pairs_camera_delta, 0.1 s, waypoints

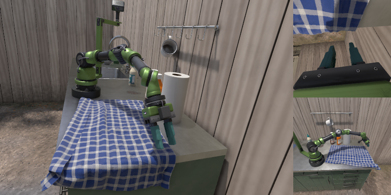R 61 146 574, 23 96 -12, 85 -14 51, 40. Camera 385, 11 -94 -32

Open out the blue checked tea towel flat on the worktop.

position x=-49 y=-65 z=+21 rotation rx=+6.3 ry=+1.9 rz=+5.1
